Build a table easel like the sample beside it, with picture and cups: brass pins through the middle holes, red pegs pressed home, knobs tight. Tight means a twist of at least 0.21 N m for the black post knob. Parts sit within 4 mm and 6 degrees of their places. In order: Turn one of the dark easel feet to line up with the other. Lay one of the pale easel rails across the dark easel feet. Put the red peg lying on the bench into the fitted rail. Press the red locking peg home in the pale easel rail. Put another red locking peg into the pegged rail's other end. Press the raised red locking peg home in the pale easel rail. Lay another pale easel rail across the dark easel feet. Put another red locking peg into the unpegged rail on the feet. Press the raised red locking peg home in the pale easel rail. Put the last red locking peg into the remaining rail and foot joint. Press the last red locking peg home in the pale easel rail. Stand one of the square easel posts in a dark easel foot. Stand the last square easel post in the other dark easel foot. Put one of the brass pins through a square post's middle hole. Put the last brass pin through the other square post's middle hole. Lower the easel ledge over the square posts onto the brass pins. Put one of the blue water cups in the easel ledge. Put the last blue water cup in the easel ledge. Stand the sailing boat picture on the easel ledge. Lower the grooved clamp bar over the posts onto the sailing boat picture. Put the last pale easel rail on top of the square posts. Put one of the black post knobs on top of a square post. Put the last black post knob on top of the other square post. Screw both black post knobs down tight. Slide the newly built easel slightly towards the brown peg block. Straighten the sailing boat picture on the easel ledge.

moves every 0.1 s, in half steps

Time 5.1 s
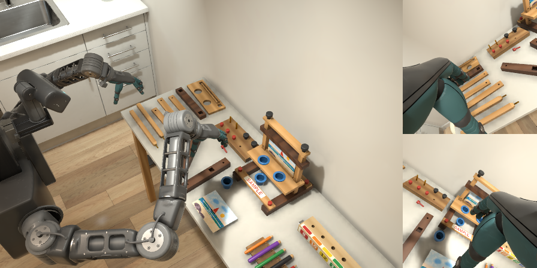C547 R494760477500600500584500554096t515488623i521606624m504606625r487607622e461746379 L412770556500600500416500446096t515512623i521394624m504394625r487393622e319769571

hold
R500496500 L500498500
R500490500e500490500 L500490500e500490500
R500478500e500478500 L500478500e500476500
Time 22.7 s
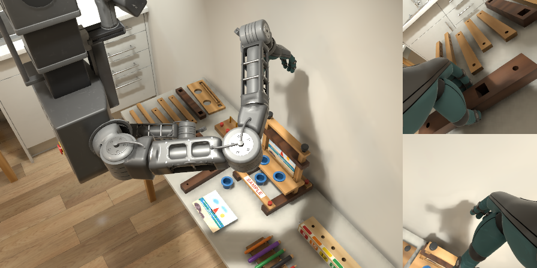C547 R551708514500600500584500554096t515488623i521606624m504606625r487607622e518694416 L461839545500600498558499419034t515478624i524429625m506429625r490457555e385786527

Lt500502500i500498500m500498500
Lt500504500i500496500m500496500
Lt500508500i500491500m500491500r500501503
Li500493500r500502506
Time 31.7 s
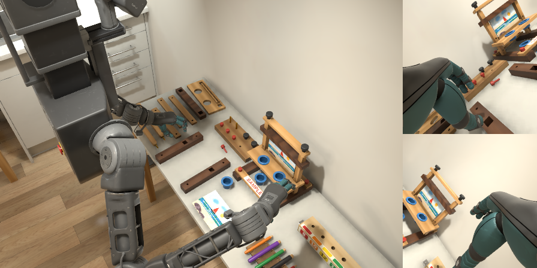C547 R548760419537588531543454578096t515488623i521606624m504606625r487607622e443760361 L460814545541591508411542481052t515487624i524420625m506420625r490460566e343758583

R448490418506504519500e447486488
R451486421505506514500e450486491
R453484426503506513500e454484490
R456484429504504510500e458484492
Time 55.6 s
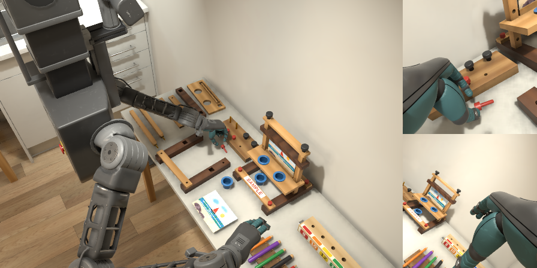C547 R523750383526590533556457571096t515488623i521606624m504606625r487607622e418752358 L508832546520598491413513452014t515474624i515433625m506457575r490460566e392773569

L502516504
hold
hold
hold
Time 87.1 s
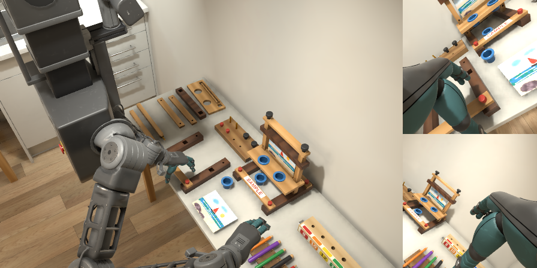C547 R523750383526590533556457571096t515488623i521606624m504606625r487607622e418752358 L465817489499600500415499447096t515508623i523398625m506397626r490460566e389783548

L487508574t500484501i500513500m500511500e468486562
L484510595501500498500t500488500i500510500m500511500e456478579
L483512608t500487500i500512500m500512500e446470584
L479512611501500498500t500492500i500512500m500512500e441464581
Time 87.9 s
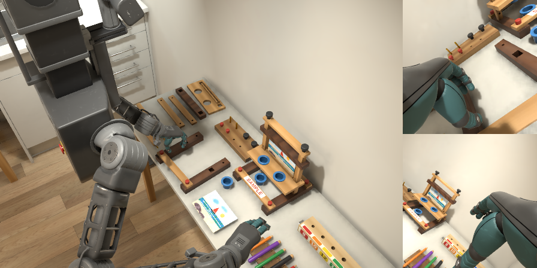C547 R523750383526590533556457571096t515488623i521606624m504606625r487607622e418752358 L458821531501600501415501447046t515483625i523423625m506421626r490460566e368769578

L480512609501500498500t500499500i500501500m500502500r499500500e446440556
L480512609501500498500t500501500i500499500r500500501e449438551
L481512612e453436544
L482512610502500497500e457436537
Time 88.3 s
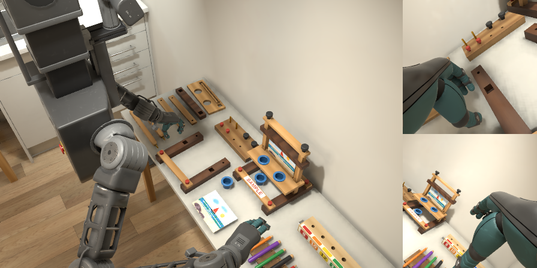C547 R523750383526590533555457571096t515488623i521606624m504606625r487607622e418752358 L454824554502600501415502447043t515482624i523424625m506423626r490460566e357756589

L482512610
L482512610
L482512610501498498500
L480512609
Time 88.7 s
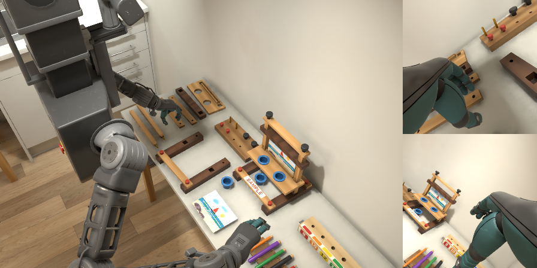C547 R523750383526590533555457571096t515488623i521606624m504606625r487607622e418752358 L450826578504600502416504446044t515483624i523424625m506423626r490460566e349744595

L480512609501500498500
L483512608
L485520593501500498500
L487528574
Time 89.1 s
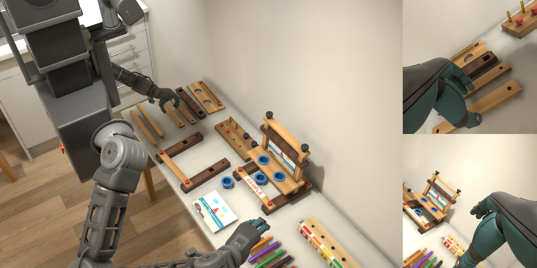C547 R523750383526590533556457571096t515488623i521606624m504606625r487607622e418752358 L446829600505600503416505446044t515483624i523424625m506423626r490460566e346736597

L492530542
L498524515
hold
L499504497
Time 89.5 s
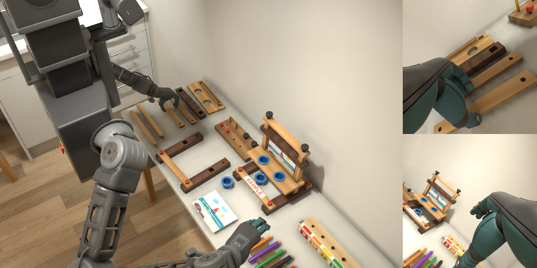C547 R523750383526590533556457571096t515488623i521606624m504606625r487607622e418752358 L445834605505600503416506447044t515483624i523424625m506423626r490460566e346738597

L498500499503500499500
hold
L500500500500500500500
hold
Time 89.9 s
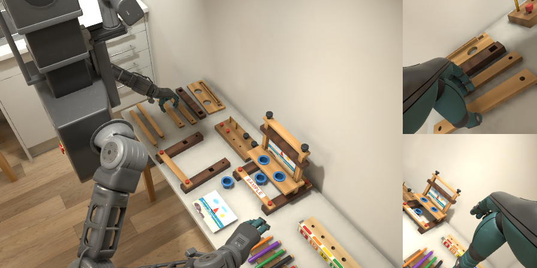C547 R523750383526590533556457571096t515488623i521606624m504606625r487607622e418752358 L445834605505600503416506447044t515483624i523424625m506423626r490460566e346738597

hold
L500506500
L500512500
L500522500e510510499
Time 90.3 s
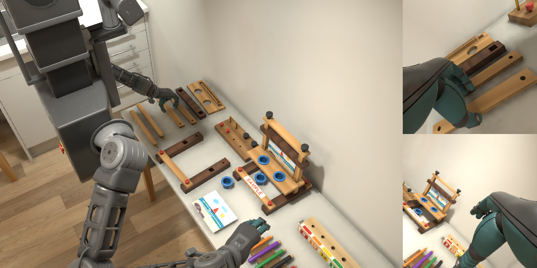C547 R523750383526590533556457571096t515488623i521606624m504606625r487607622e418752358 L445835605505600503416506446044t515483624i523424625m506423626r490460566e346739597

L500528500
L502524501
L500516500
L500508500
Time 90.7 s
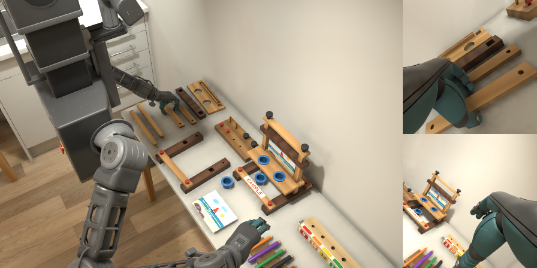C547 R523750383526590533556457571096t515488623i521606624m504606625r487607622e418752358 L445840605505600503416506447044t515483624i523424625m506423626r490460566e348741596

hold
hold
Lt500495500i500505500m500506500
hold
Li500504500m500506500
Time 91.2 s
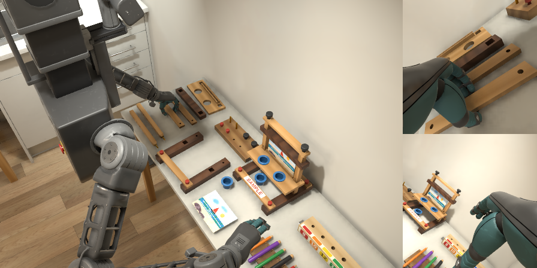C547 R523750383526590533556457571096t515488623i521606624m504606625r487607622e418752358 L445840605505600503416506447038t515481624i523427625m506428626r490460566e348741596

Lt500495500i500504500m500506500
Li500504500m500506500
Lt500495500i500504500m500506500
Lt500495500i500504500m500506499
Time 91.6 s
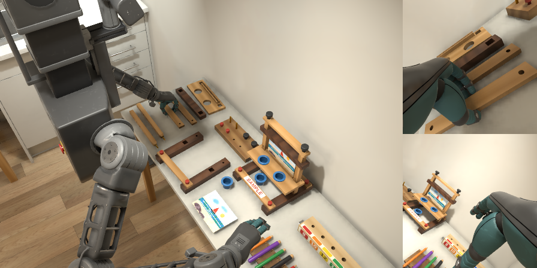C547 R523750383526590533556457571096t515488623i521606624m504606625r487607622e418752358 L445840605505600503416506447029t515478625i523432625m506434626r490460566e348741596

Lt500499500i500504500m500501499
Li500504500
Li500502500
Lt500492498m500504499r500500499
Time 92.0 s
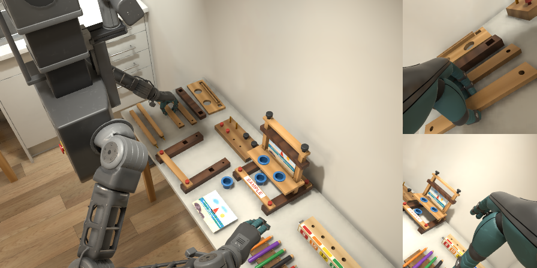C547 R523750383526590533556457571096t515488623i521606624m504606625r487607622e418752358 L445840606505600503416506446028t515478625i524435626m506435625r490460566e348741596

Lt501486497i500504498m500507498r500500497
Lt501482496i499506498m500508498
Lm500508497r500500497
L500494500r500500497
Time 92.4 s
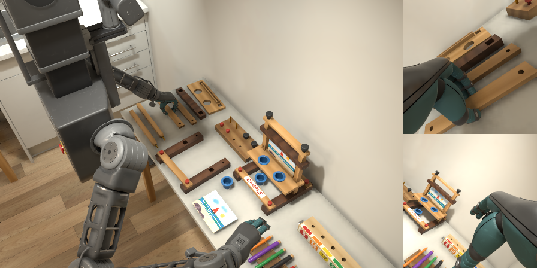C547 R523750383526590533556457571096t515488623i521606624m504606625r487607622e418752358 L445840605505600503416506446025t515476624i523435625m506436625r490460563e348741596

L501480498t501484496r500500497
L509464484i499507498r500500497
L524454459
L538460432500498500500r500499497
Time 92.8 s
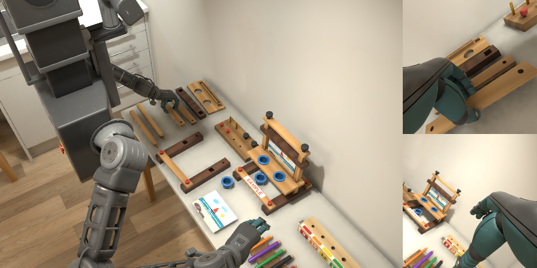C547 R523750383526590533556457571096t515488623i521606624m504606625r487607622e418752358 L448833600505600503416506446025t515476624i523435625m506436625r490460559e347739597

L548472414
L555482407500496500500e539546488
L557486406r500499499e550552483
L561486408500498500500e554556479
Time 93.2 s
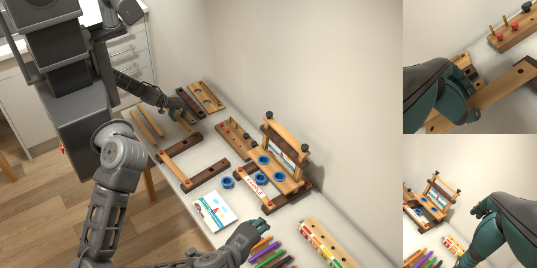C547 R523750383526590533556457571096t515488623i521606624m504606625r487607622e418752358 L460829580505600503417506444025t515476624i523435625m506436625r490458557e355748594

L560488413500498500500e560558473
L563488412500496500500r499499499e566558467
L565488413e571554463
L568490415500498500500e575550458
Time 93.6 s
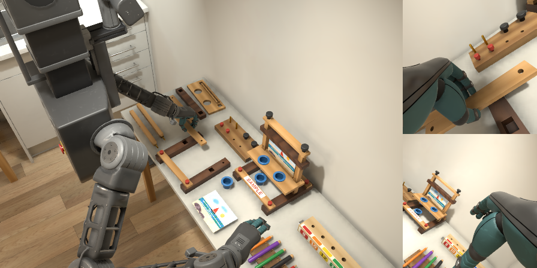C547 R523750383526591533556457571096t515488623i521606624m504606625r487607622e418752358 L473826562505600504418506443025t515476624i523435625m506436625r489457556e368760588

L569492418500498500500e578546453
L573490420500498500500e581540448
L574492421500498500500e583534445
L567502433501498498500e575526447
